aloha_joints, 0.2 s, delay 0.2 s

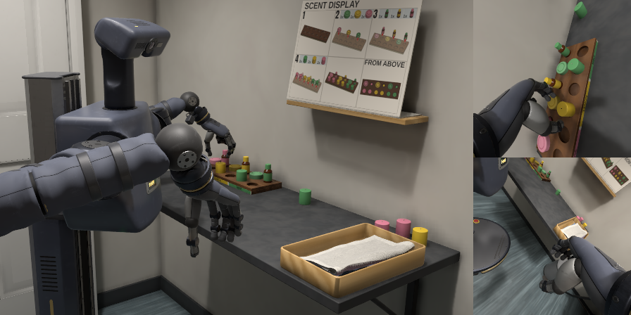R joints 84 105 -63 131 128 -75 -39, 304 -323 973, 0 0 -100, 39 92 0, 62, tips 15 9 125, 21 85 125, 4 85 126, -13 86 122, -27 88 109. L joints 109 136 -88 104 91 -70 -39, 198 683 896, 0 24 -97, -100 0 0, 52, tips 15 -14 124, 24 -80 125, 6 -80 125, -10 -40 66, -22 -39 60. Torso joints 569. Base. Camera 436 -1190 1342, -9 97 -24, 100 9 1
[1.899, 2.372, -1.539, 1.813, 1.583, -1.219, -0.672, 0.54, 0.015, -0.014, 0.124, 0.024, -0.080, 0.125, 0.006, -0.080, 0.125, -0.010, -0.040, 0.066, -0.022, -0.039, 0.060, 1.458, 1.832, -1.103, 2.279, 2.235, -1.312, -0.681, 0.64, 0.015, 0.009, 0.125, 0.021, 0.085, 0.125, 0.004, 0.085, 0.126, -0.013, 0.086, 0.122, -0.027, 0.088, 0.109, 0.569, 0.000, 0.000, 0.000]

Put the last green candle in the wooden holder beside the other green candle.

[1.917, 2.370, -1.551, 1.867, 1.556, -1.225, -0.621, 0.56, 0.015, -0.013, 0.124, 0.024, -0.081, 0.125, 0.006, -0.081, 0.125, -0.010, -0.040, 0.065, -0.021, -0.039, 0.060, 1.456, 1.834, -1.106, 2.280, 2.234, -1.309, -0.683, 0.65, 0.015, 0.009, 0.125, 0.021, 0.086, 0.125, 0.004, 0.086, 0.126, -0.013, 0.086, 0.122, -0.027, 0.088, 0.109, 0.570, 0.000, 0.000, 0.000]
